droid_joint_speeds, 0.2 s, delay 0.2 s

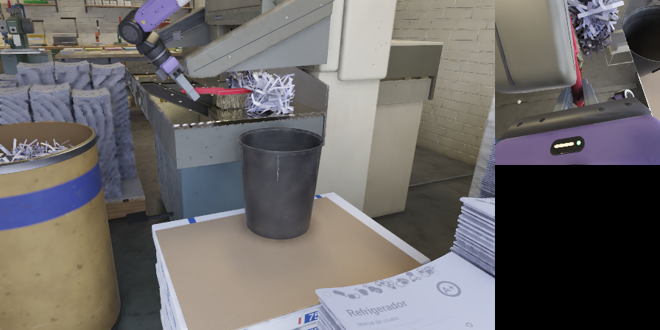R joints 1 84 -121 107 -138 87 134, 772 279 953, 60 -13 -79, -23 -97 -1, 22. Torso joints 569. Camera 162 -736 1158, 60 72 -36, 77 -64 0

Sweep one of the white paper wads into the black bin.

[0.39, 0.06, -0.19, 0.47, -0.22, 0.05, 0.13, 1.00, 0.000]
